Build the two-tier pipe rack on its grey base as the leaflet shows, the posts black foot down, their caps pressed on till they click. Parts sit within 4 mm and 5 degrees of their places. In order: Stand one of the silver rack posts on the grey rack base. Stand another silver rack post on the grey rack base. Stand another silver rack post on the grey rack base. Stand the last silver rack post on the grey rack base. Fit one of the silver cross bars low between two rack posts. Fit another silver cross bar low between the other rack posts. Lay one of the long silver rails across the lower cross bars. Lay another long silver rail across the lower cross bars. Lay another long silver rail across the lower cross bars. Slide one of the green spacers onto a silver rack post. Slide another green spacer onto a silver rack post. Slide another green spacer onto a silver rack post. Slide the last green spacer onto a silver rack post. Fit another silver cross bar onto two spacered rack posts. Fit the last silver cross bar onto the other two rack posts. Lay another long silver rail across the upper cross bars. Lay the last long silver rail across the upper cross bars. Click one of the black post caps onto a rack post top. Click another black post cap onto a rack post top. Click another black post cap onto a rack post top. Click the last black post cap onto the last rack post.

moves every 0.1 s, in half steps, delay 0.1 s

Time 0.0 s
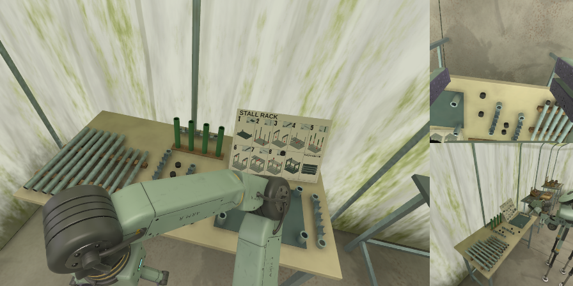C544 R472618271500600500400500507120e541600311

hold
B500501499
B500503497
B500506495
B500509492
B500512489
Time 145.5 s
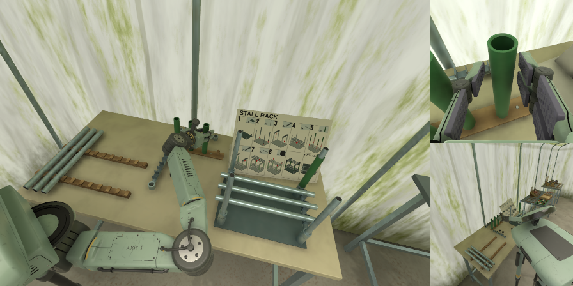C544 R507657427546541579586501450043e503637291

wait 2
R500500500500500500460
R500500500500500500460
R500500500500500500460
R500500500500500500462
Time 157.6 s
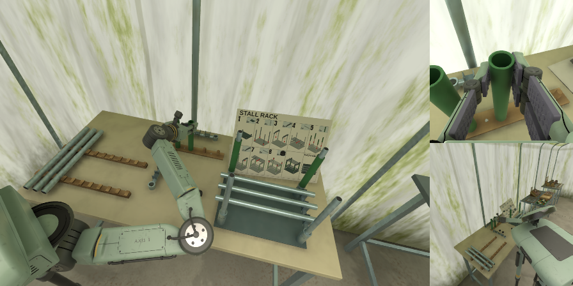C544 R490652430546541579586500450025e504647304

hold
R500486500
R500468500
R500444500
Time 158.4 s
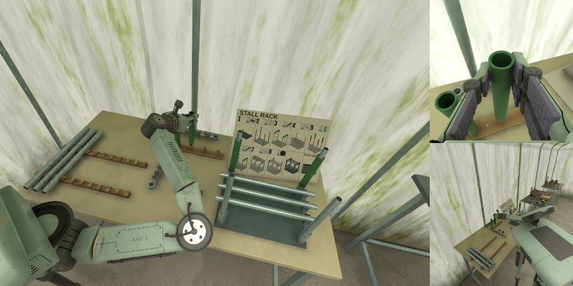C544 R492637429546541579586501449025e503639304

R563422464508508501500e497482462
R566426461508510501500
R571426458507512500500
R571430458507512500500
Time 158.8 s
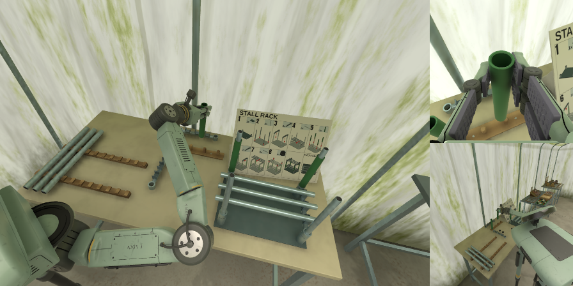C544 R506620421550538578583505444025e502634296

R575432457508512497500
R574438455508512497500
R576438451508514497500
R573442451508514497500
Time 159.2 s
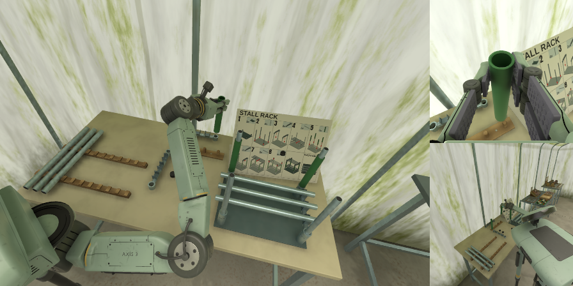C544 R521605412557534575578507437025e501631289

R576444449506514498500
R577446446506514498500
R577448443506516495500
R577450439506516495500
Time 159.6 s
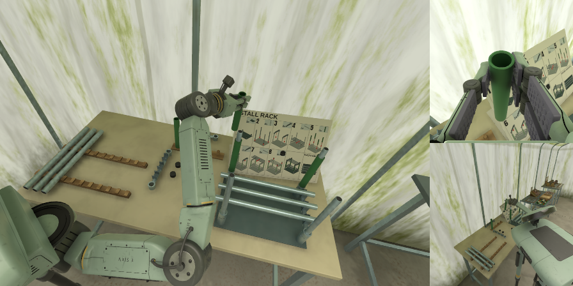C544 R538593401565530570571509430025e500628285

R575454437505518496500
R573458434503518498500
R573460431502518496500
R574462428502518496500
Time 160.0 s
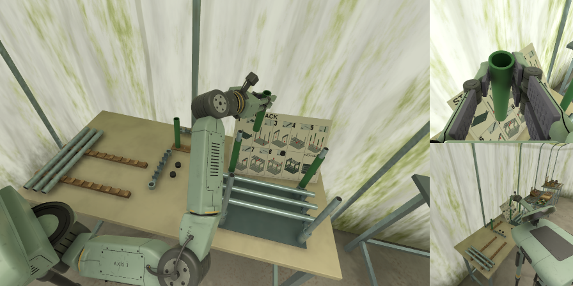C544 R554583387574526562562510422025e498625280

R573466427502520499500
R569468422500522500500
R567472419499522498500
R567476416497522500500
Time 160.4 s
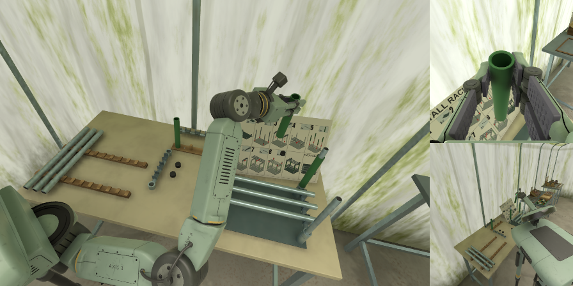C544 R569576371582525552551510414025e496622277

R564482415497522502500
R564486411495524504500
R561490411494524505500
R558496410493524508500
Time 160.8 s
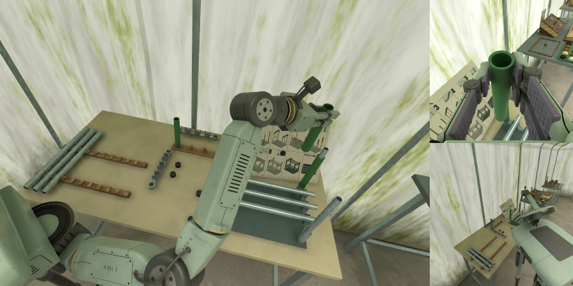C544 R584572353589527537536508407025e494617275

R556498407492524509500
R553504406488524511500
R548508413488524511500
R534508435492518509500
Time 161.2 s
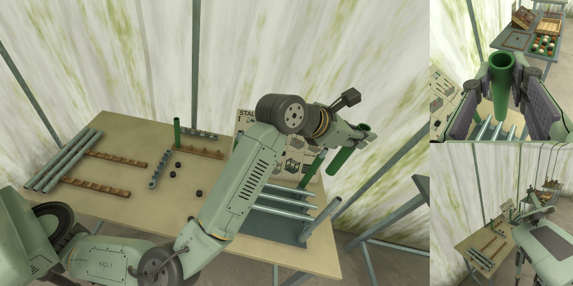C544 R596572333592535519519504402025e492612276

R522506456493512508500
R510502480
hold
hold
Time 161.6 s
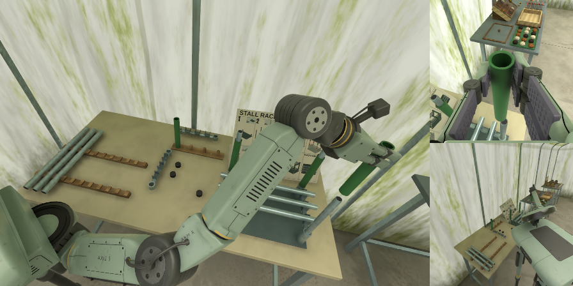C544 R601573323591541509510500401025e491609279

R494510495
R490520490499500498500
R492522489
R495522494
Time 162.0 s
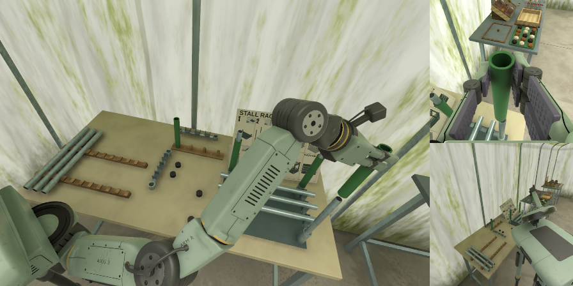C544 R600575322591540509510499400025e491610275

R497520500
R500516500
R500512500
R500510500
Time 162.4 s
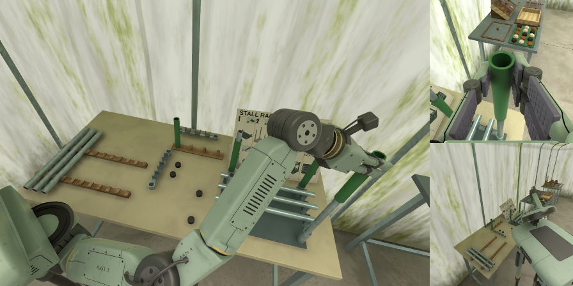C544 R599579321591540509510499400025e491613272

hold
hold
hold
R500514500
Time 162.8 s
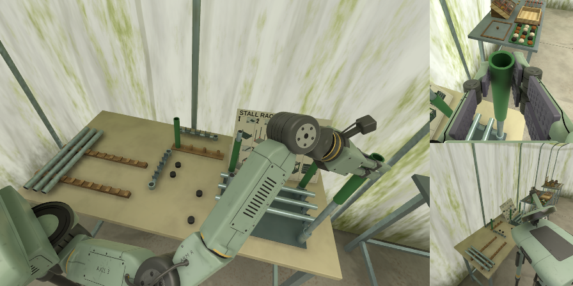C544 R599580321591540509510499400025e491614271

R500532500
R502554499
R500568500
R500574500
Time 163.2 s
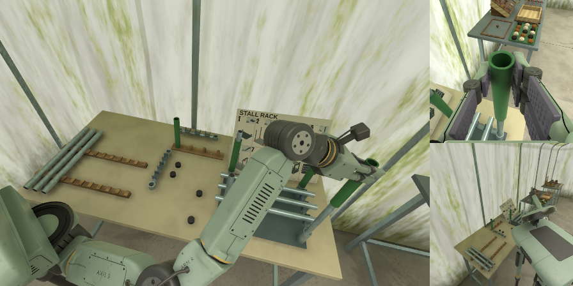C544 R599587321591540509510499400025e492618267

R500574500
R500576500
R500576500
R502574499
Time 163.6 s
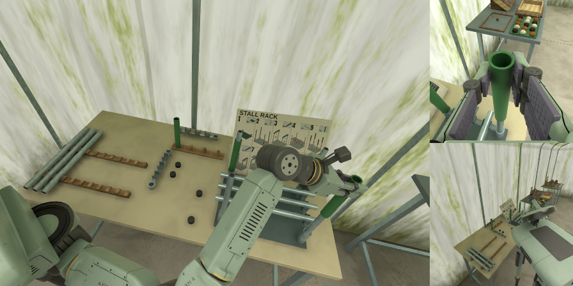C544 R599603321591540509510499400025e492628261

R502572499
R500576500
R500574500
R500568500
